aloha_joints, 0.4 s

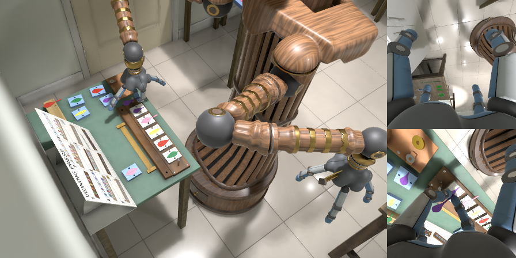R joints 51 104 -110 133 87 -66 -16, 497 -195 98, 0 0 -100, -11 99 0, 3, tips 0 -12 179, 139 0 163, 0 11 179, -140 0 163. L joints 14 107 72 132 -115 -91 -17, 148 626 345, 0 0 -100, 68 -74 0, 195, tips 0 110 179, 110 0 179, 0 -110 179, -110 0 179. Torso joints 280. Camera 831 803 1383, -31 -47 -83, -88 48 6
[0.251, 1.874, 1.254, 2.307, -2.003, -1.593, -0.296, 1.00, 0.000, 0.110, 0.179, 0.110, 0.000, 0.179, 0.000, -0.110, 0.179, -0.110, 0.000, 0.179, 0.892, 1.817, -1.919, 2.317, 1.514, -1.152, -0.287, 0.01, 0.000, -0.012, 0.179, 0.139, 0.000, 0.163, 0.000, 0.011, 0.179, -0.140, 0.000, 0.163, 0.280]

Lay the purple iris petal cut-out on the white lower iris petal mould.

[0.252, 1.874, 1.254, 2.307, -2.003, -1.593, -0.296, 1.00, 0.000, 0.110, 0.179, 0.110, 0.000, 0.179, 0.000, -0.110, 0.179, -0.110, 0.000, 0.179, 0.842, 1.757, -2.004, 2.370, 1.391, -1.141, -0.164, 0.00, 0.000, -0.010, 0.178, 0.139, 0.000, 0.163, 0.000, 0.009, 0.178, -0.139, 0.000, 0.163, 0.279]
